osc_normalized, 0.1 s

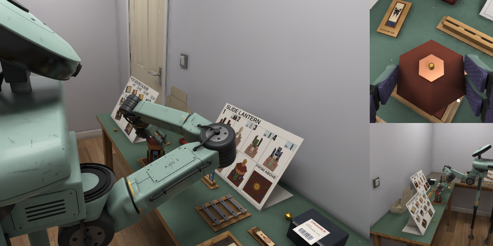R 539 433 950, 50 36 -79, 58 -81 0, 75. Base. Camera 224 -448 1438, 42 82 -39, 90 -43 6

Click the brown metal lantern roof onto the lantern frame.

[0.002, 0.003, -0.013, -0.004, -0.006, 0.000, -0.06, 0.000, 0.000, 0.000]
